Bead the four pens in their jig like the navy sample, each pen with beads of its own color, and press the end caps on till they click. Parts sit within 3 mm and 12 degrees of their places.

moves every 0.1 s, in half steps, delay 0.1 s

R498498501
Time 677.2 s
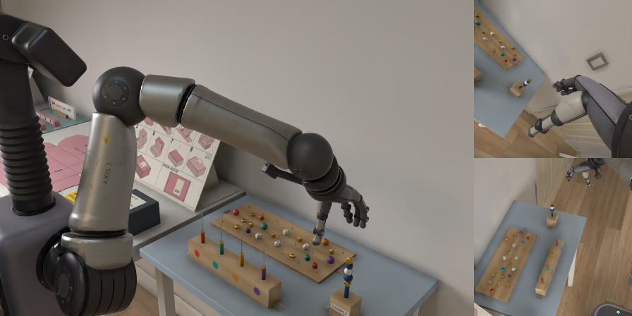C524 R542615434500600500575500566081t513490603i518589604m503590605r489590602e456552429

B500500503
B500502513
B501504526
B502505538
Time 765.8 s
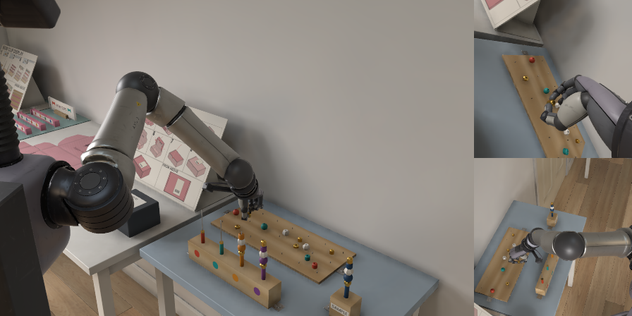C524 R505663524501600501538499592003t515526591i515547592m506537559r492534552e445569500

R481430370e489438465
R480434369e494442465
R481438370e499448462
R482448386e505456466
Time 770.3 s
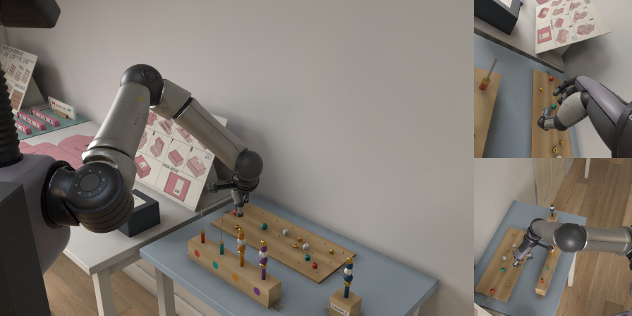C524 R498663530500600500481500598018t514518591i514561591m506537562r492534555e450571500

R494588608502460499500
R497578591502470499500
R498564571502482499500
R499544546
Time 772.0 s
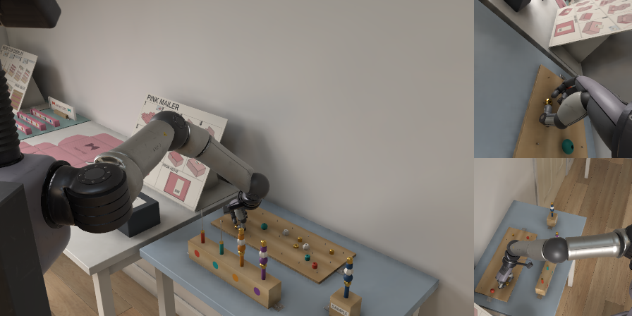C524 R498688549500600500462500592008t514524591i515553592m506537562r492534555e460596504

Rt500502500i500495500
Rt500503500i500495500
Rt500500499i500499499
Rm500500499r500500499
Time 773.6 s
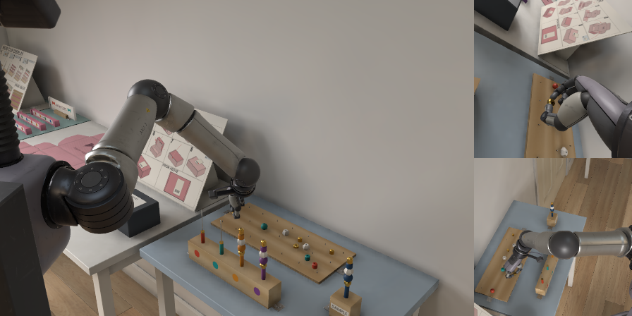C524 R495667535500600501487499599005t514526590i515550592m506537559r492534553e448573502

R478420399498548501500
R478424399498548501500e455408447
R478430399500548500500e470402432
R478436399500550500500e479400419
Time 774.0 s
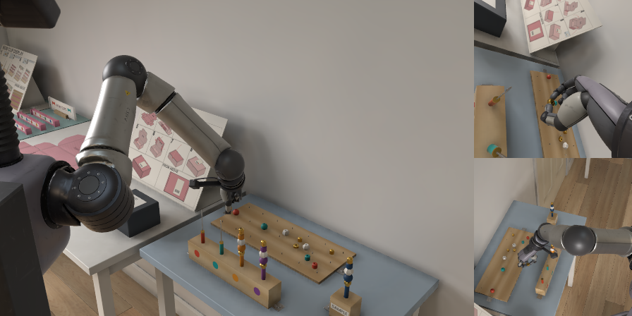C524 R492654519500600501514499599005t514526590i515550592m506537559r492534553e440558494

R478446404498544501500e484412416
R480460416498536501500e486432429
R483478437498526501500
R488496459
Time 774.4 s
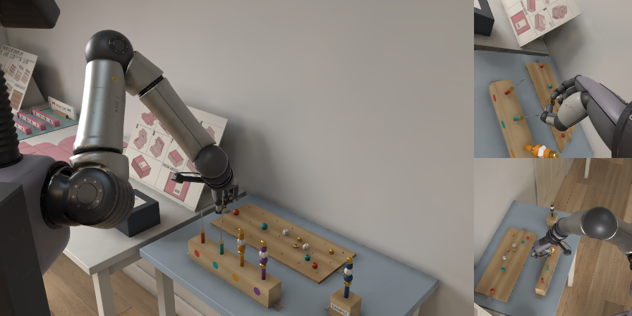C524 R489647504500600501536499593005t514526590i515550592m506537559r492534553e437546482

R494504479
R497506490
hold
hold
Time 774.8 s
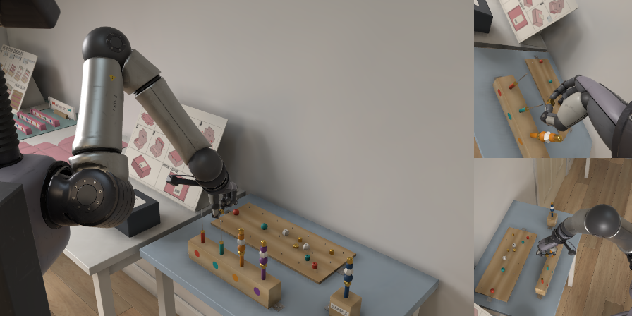C524 R489648502500600500538500592005t514526590i515550592m506537559r492534553e437546482

hold
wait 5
R496500502
hold
hold
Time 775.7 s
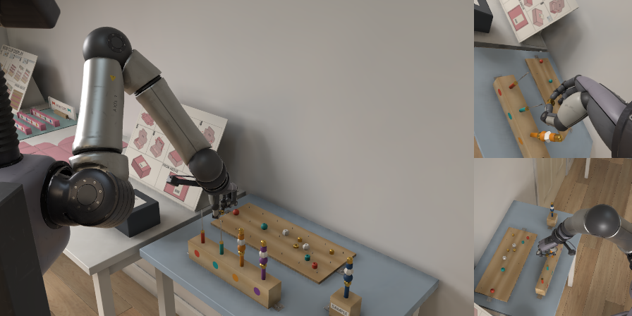C524 R489648502500600500538500592005t514526590i515550592m506537559r492534553e437546482

hold
hold
R496510502508500498500
R496522502513500495500
R496526502512500494500
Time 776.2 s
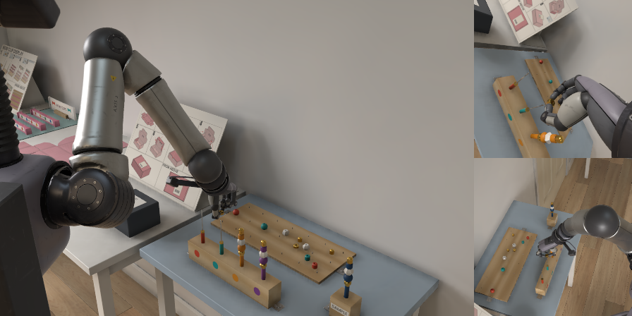C524 R488649502501600503538497592005t514526590i515550592m506537559r492534553e438547484

R498520501
R497514499
R496516497502500499500
R498534496
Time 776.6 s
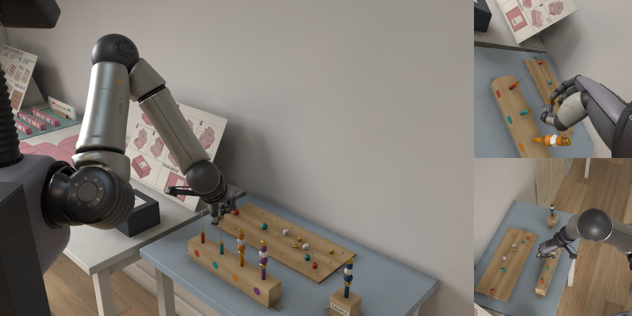C524 R488653502503600506538493592005t514526590i515550592m506537559r492534553e440550487

R499554498
R500572500
R500574500
R497558499
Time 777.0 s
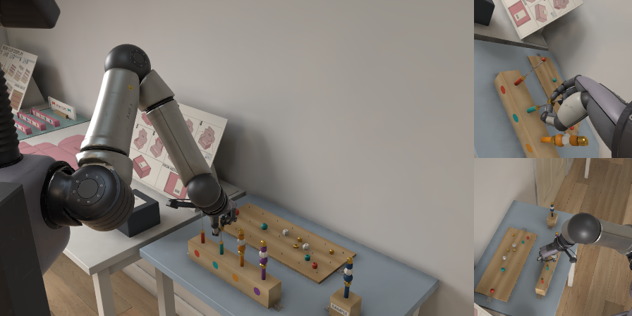C524 R488663502502600507538493592005t514526590i515550592m506537559r492534553e446558494

R497536499
hold
hold
R497500499
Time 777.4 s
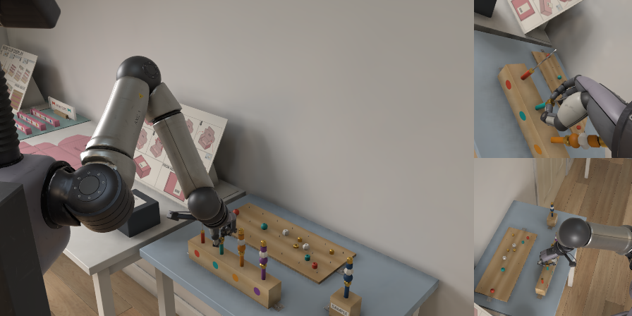C524 R488667502503600507538493592005t514526590i515550592m506537559r492534553e448563496

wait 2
R499500498i500499499
Ri500499500
Rt500498500i500502500
R498496501t500497500i500503500
R498480501t500495501i500504500
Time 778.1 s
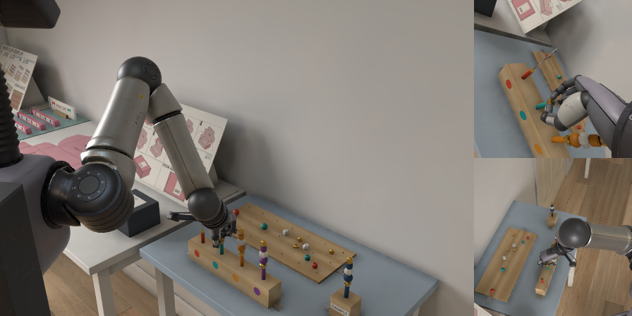C524 R489668502503600507538493592007t514525590i515551592m506537559r492534553e448563496

R498456501t499492501i499509500m500500501r500500501
R499418503t499492501i498511500m500500502r500500502e459432454
R503390510t500496500e444412430
R518390536498500501500m500500502e450418429
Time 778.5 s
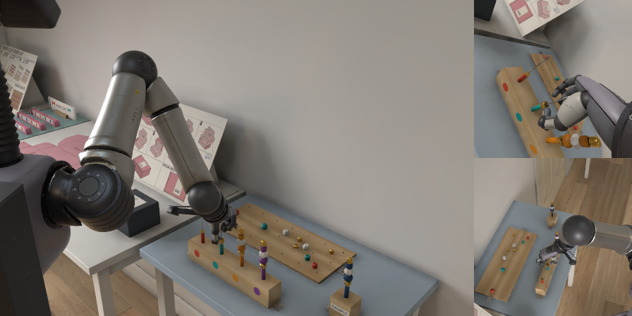C524 R489660503502600507538493592020t514516591i514561592m506536561r492534554e443554490

R536414562i500501499r500500501
R554466589496500500500
R564514604494500501500
R565554610
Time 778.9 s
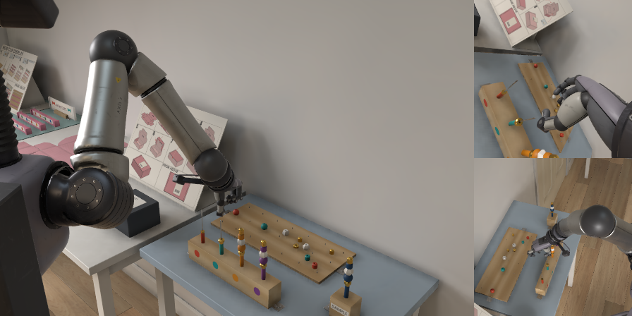C524 R495648512502600505538494592022t514516591i513563591m506536562r492534555e443549486

R563574607495500503500
R561586602
R558592596496500502500e567600553
R558598592
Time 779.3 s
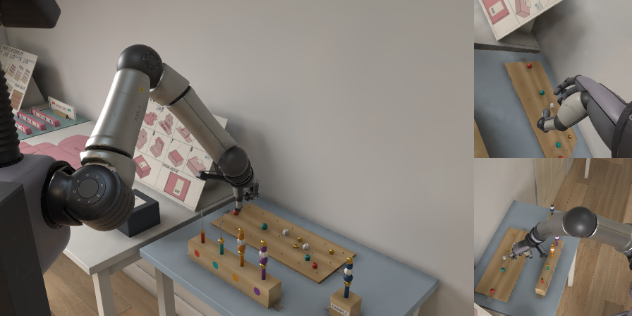C524 R505660530500600502538498593022t514516591i513563591m506536562r492534555e455561494

R555600586497500499500
R548588572
R539572554
R526550534
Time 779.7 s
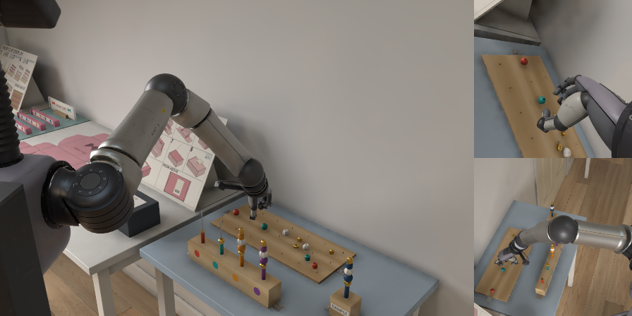C524 R514675543500600500538500593022t514516591i513563591m506536562r492534555e464578499

R516530519
R507516510
hold
hold
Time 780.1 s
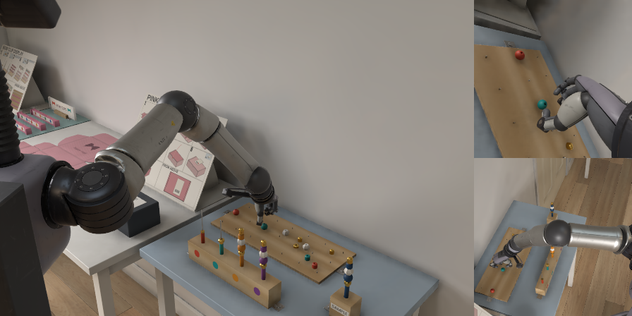C524 R517680547500600500538500593022t514516591i513563591m506536562r492534555e466583500

R499498498
hold
hold
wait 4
R499520498t500505500i500495501
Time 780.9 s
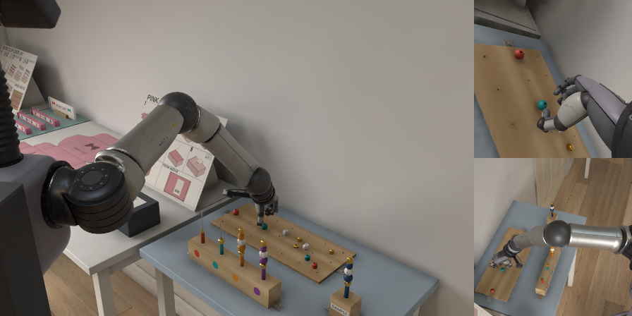C524 R517681547500600500538500593022t514516591i513563591m506536562r492534555e466583500

R499540498
R499544498498502501500i501495500
R499530498t500502500i501494500
Ri501494500
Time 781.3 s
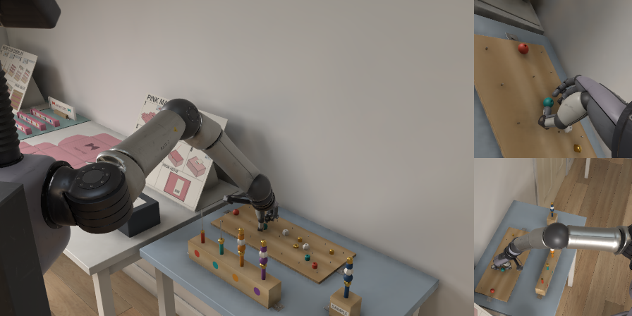C524 R517687547500600499539501592014t514521591i514557592m506536562r492534555e467588500

Rt500502500i500495500
Rt500503500i500495500
Rt501503500i501495500
Rt500504500
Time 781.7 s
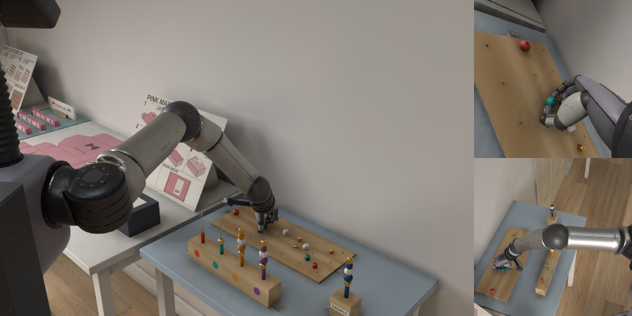C524 R517687547500600499539501592008t514523591i515551592m506536562r492534555e467588500

Rt500500499i500498499
Ri500498498m500500499r500500499
Rm500500498r500500498
R499488498
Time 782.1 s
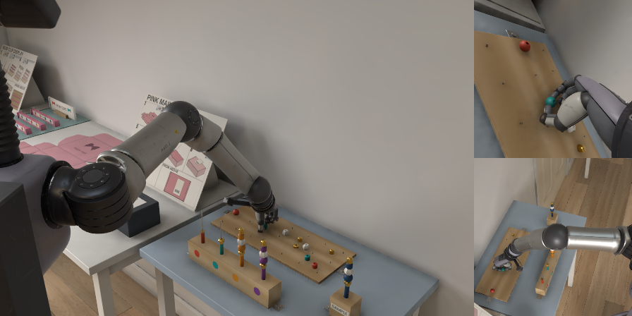C524 R517687547500600499539501592008t514523590i515551592m506537561r492534554e467588500

R498474496m500500498
R493454490r500500499
R485436479i500499500
R473422460
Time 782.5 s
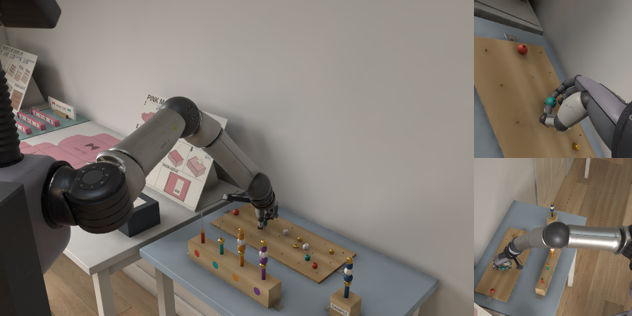C524 R517682546500600499539500592008t514523590i515551592m506537559r492534553e466583500

R460414439
R450414424
R444416416e444410474
R442422413
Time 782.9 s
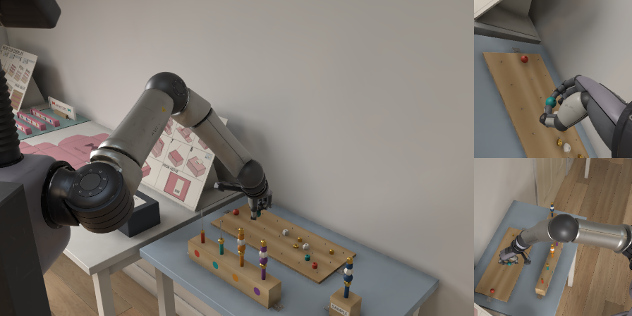C524 R510668535500600500539500592008t514523590i515551592m506537559r492534553e459568496

R440426409
R439430407
R439432406
R438436404
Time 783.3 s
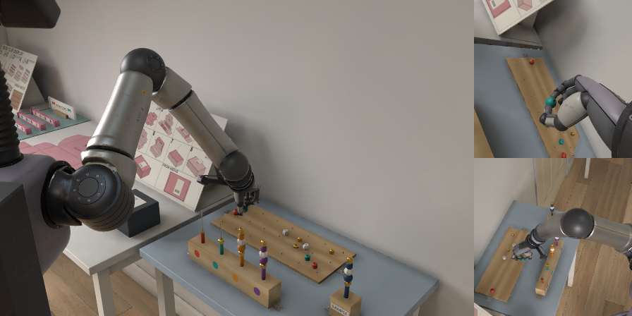C524 R501657521500600500539500592008t514523590i515551592m506537559r492534553e449555490

R438440404e442440449
R442452413e447452453
R449462425e454462458
R462478443e469476471
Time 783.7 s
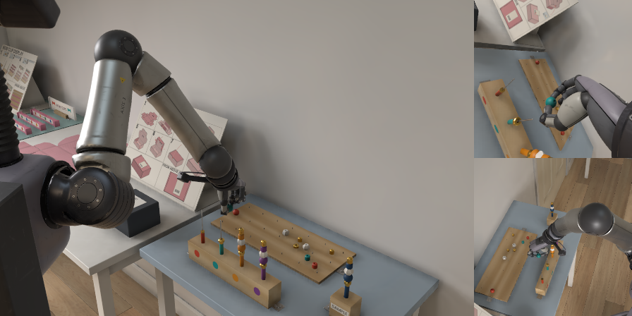C524 R492648506500600500539500592008t514523590i515551592m506537559r492534553e440546482

R474488462e482486482
R485494479e491494491
hold
hold
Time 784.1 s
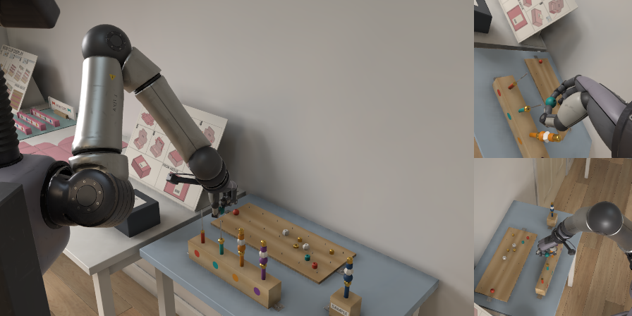C524 R489647501500600500539500592008t514523590i515551592m506537559r492534553e438544480

hold
hold
R498500501
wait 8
R498512501502500499500
R499522503
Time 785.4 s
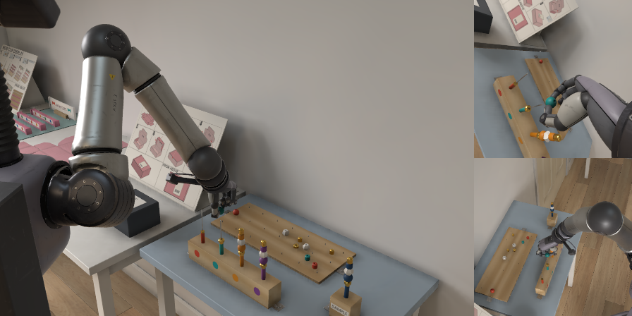C524 R489647502500600500539500592008t514523590i515551592m506537559r492534553e438544480

R499526503
R499520503
R498516501t500501500i500498499
R497516499
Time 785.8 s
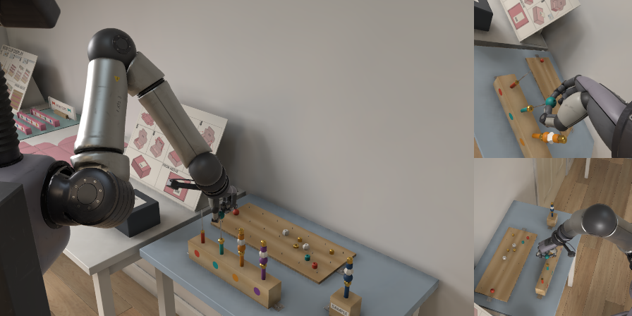C524 R489651502500600500539500592008t514523590i515551592m506537559r492534553e440547484

R497530499
R497546499
R498560501
R500562500
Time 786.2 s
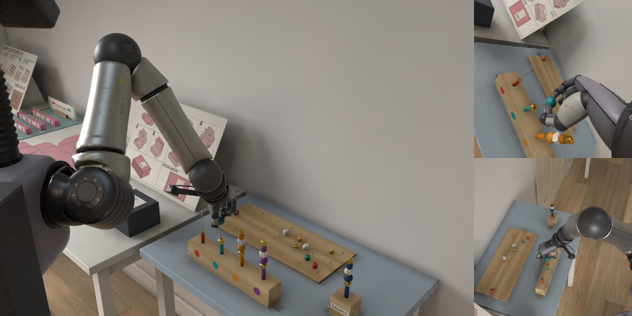C524 R488656502500600500539500592008t514523591i515551592m506537559r492534553e443552489

R500548500
R497532499
hold
hold
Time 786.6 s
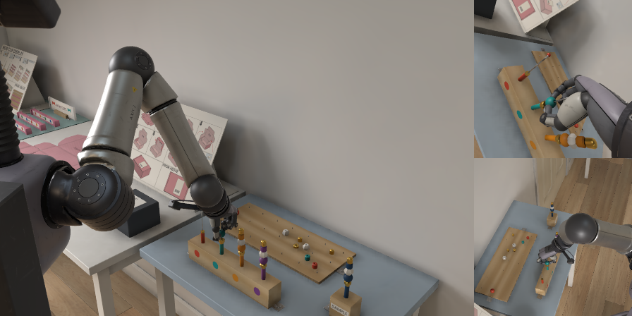C524 R489664502500600500539500592008t514523591i515551592m506537559r492534553e446558493

R497500499
hold
hold
R497500499i500499500
R497502499i500499500
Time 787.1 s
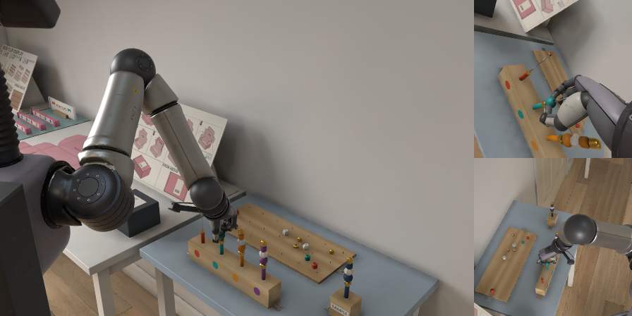C524 R489665502500600500539500592008t514523591i515551592m506537559r492534553e446558493

Rt500498500i500502500
R498496501t500497500i500503499
R497478499t499495501i499504500
R500454500t499492501i499510500m500500501r500500501
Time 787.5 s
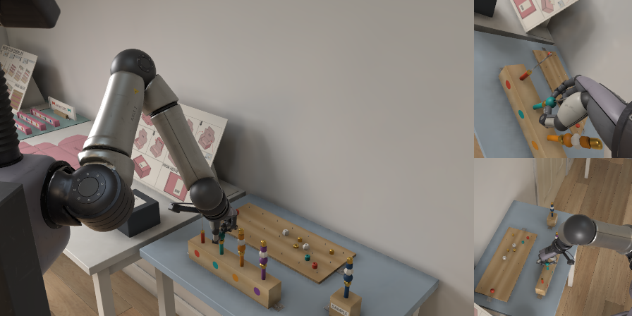C524 R489664502500600500539500592012t514520591i515554592m506537559r492534553e446558493

R505420504500498500500t500495500i499510500m500500502r500500502e468436447
R515394512502494499500t500498499e465422426
R540406536500486500500m499500502
R569438557499478498500r500500501
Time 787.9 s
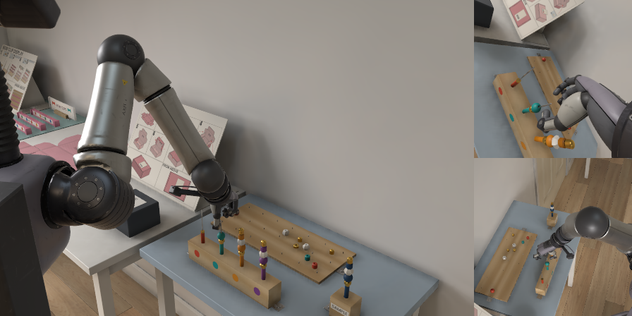C524 R491650504500600501536499593022t514515591i514563592m506536561r492534555e442547484

R593490576499472498500
R601532583500468500500
R599560584500470500500
R594574580500470500500
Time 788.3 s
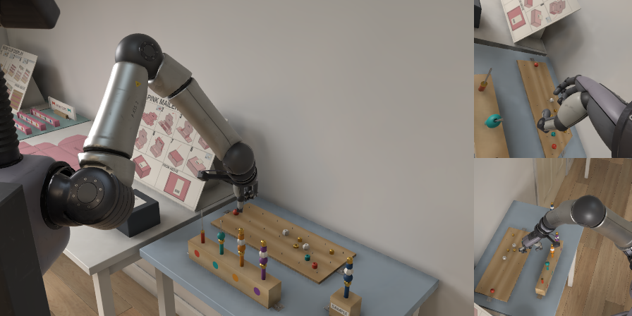C524 R506652517500600500520500598022t514516590i514564592m505536562r492534555e456552486

R588584576500472500500
R585590575502474499500
R585596574502476499500
R579596572502478499500
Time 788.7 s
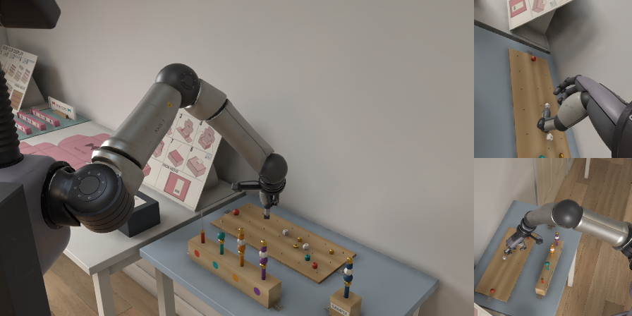C524 R521666530499600500505500600022t514516590i514564592m505536562r492534555e472571492

R567584560502484499500
R549568547502490499500
R530548532
R516530519
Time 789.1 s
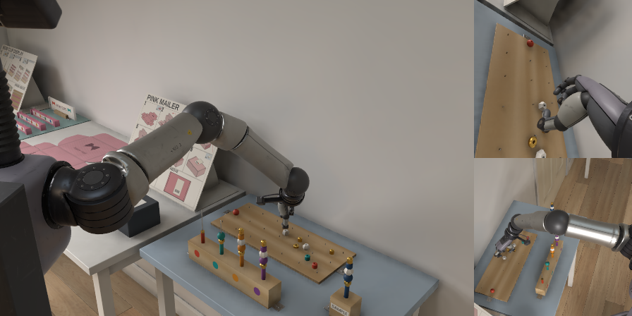C524 R531678538499600500497500600022t514516590i514564592m505536562r492534555e480589493

R507514510
hold
hold
R497500499
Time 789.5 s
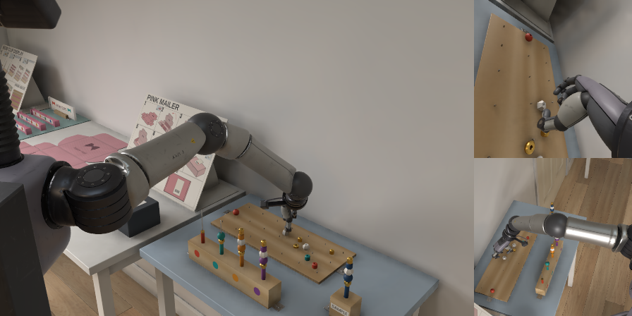C524 R532680540500600500497500600022t514516590i514564592m505536562r492534555e481592493

hold
hold
R499522498t500505500i500495500
R500544500
R500546500t501504500i501495500
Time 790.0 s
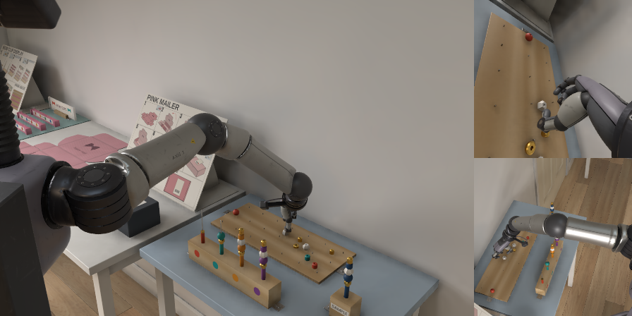C524 R532682540500600500497500600019t514518590i514561592m505536562r492534555e481595493

R499532498i501495500
Rt501501500i501495500
Rt500502500i500495500
R497500499t500503500i500495500
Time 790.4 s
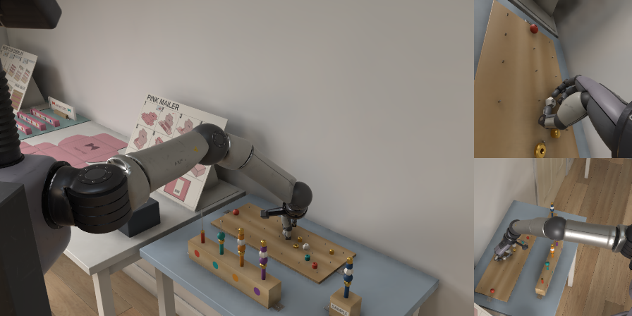C524 R532688540500600500497500600012t515521590i515555592m505536562r492534555e482599492

Rt500503500i500495500
Rt500504500i501495500
Ri501495500
Rt500500499i500498498
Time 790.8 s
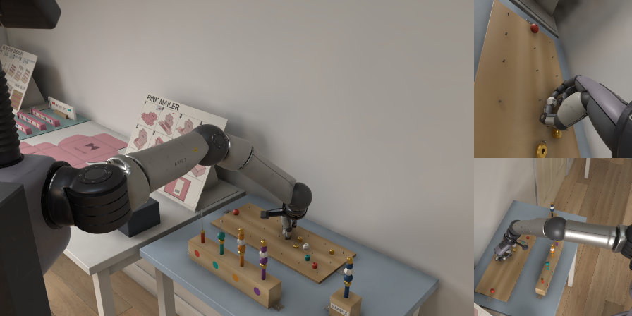C524 R532688540500600500497500600007t515524591i515551593m505536562r492534555e482599492

R499496498i500499498m500500499r500500498
R499488498m500500498
R496474497
R489454492499502498500
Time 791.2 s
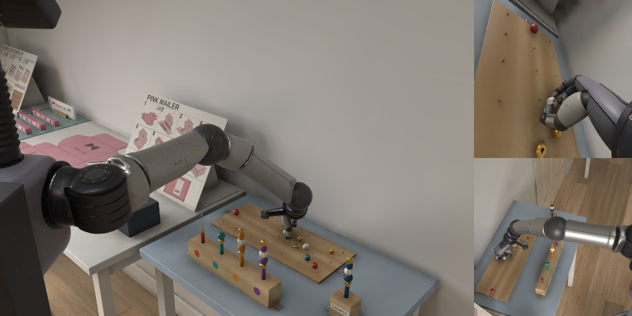C524 R532687540500600500497500600008t515523590i515551591m505536560r492534553e482598493

R478438482499504498500
R458424465500512500500
R437418447500518500500
R423416432500522500500
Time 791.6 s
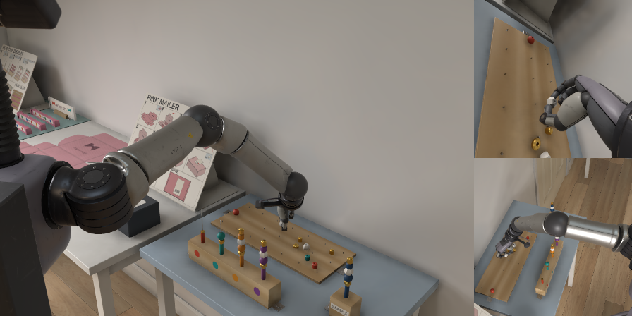C524 R527676536500600501503499600008t515523590i515551591m505536560r492534553e477583493

R415418425500524500500
R411422422498524501500
R411426422498526501500
R410428420498526501500
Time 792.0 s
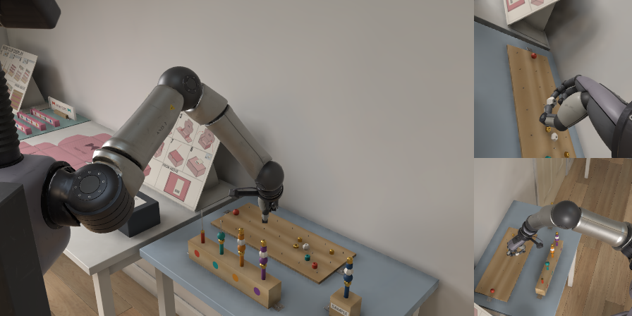C524 R513663524500600501516499599008t515523590i515551591m505536560r492534553e466563490

R407430419498526501500
R407434419498526501500
R407438419498524501500
R416448428500522500500
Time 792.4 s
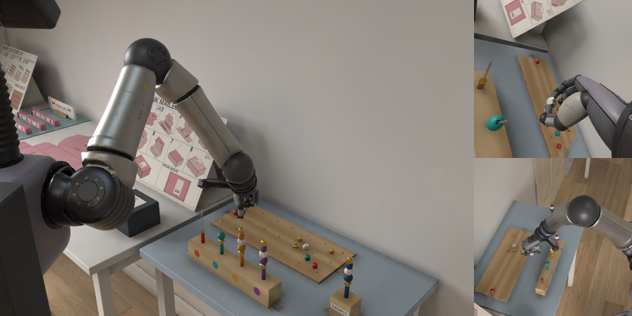C524 R499653511500600500530500595008t515523590i515551591m505536560r492534553e451549484

R431460439500518500500
R451476456
R468488472
R481496485
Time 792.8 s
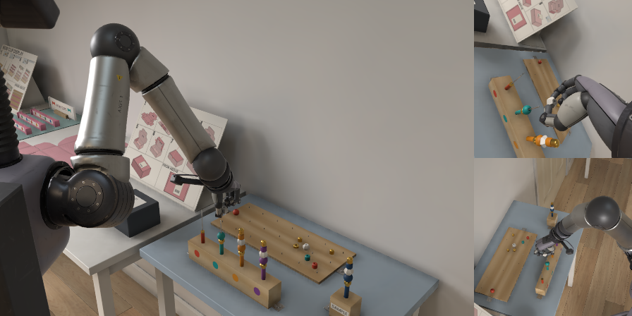C524 R489647502500600500538499593008t515523590i515551591m505536560r492534553e441543478

hold
hold
hold
hold
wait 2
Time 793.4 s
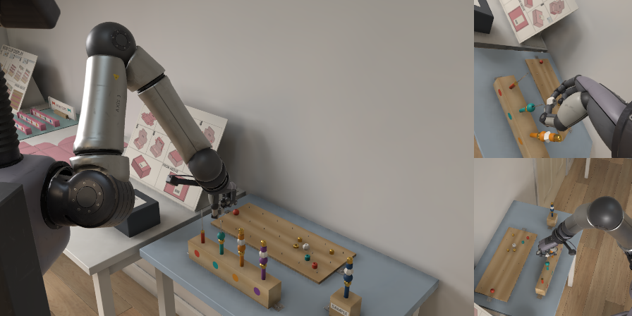C524 R489647501500600500538500593008t515523590i515551591m505536560r492534553e440543478

R498512501497500499500
R497524504
R497528504496500500500
R497522504
R498516501
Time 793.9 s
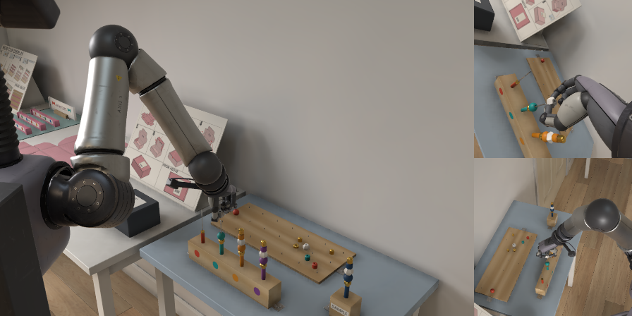C524 R488651502500600499538501593008t515523590i515551591m505536560r492534553e442545481

R499516498
R499534498t500502499i500499500m500500499r500501499
R497552499
R497550499
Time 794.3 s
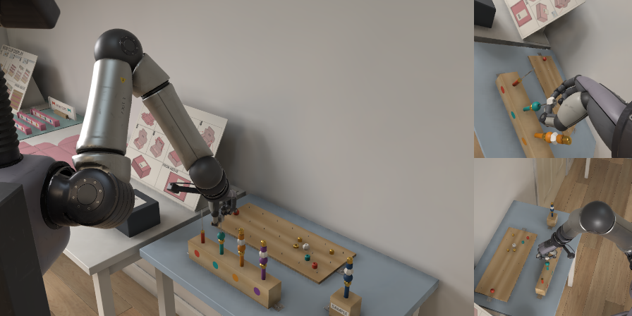C524 R489655502500600498538502593007t515524590i515551592m505536559r492534553e444549486

R498534501
R499516498
hold
R497500499
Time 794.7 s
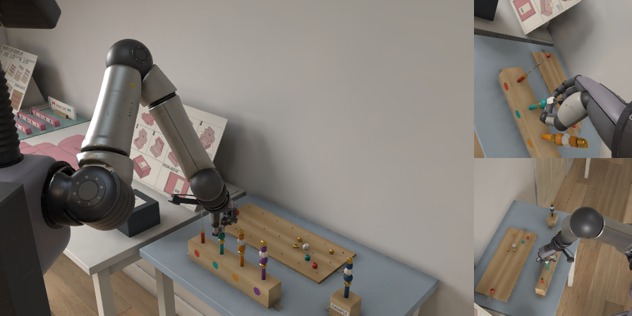C524 R489661502500600498538502593007t515525590i515551592m505536559r492535552e446553489

hold
hold
Rt500500501i500498499
hold
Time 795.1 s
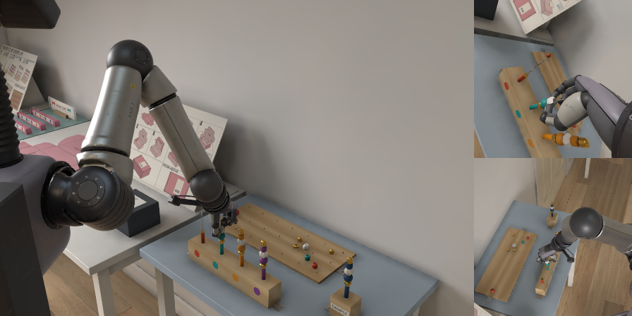C524 R489661502500600498538502593007t515525590i515551592m505536559r492535552e446553489

hold
R497500499t500500499i500499500
R497502499i500501500
Rt500498499i500502500
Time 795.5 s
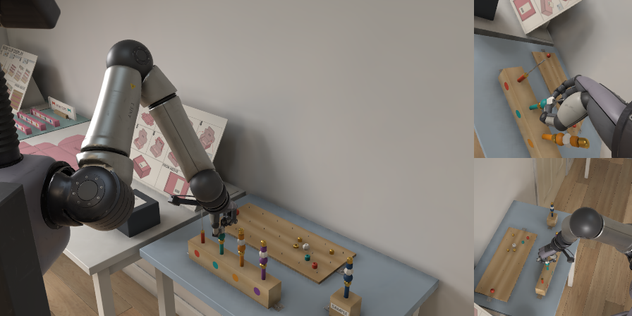C524 R488661502500600498538502593007t515524590i515551592m505536559r492535552e446553489

R497496499t500496501i500504500
R497478499t499495500i499505500
R502456499t499496500i499507499m500500502r500500501e481468472
R514426502502504499500r500499502
